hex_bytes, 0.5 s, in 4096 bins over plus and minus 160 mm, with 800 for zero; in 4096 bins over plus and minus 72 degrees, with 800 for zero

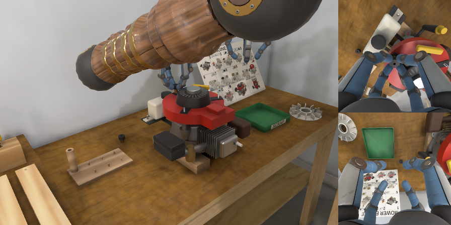R 299 321 1132, 0 100 0, -98 0 20, 65, tips 0 -42 178, 42 0 179, 0 42 179, -42 0 179. L 10 390 1012, 0 100 0, 85 0 53, 20, tips 0 20 177, 20 0 177, 0 -20 177, -20 0 176. Base. Camera 1373, -2 45 89, 100 4 0

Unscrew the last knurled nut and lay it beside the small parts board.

8037FC7FD800800800AB88008008008008008008008008008008008007FE7FE79E8037FDBF8DEB80092289D9907D68F37E66708F667E81B8ED800800800
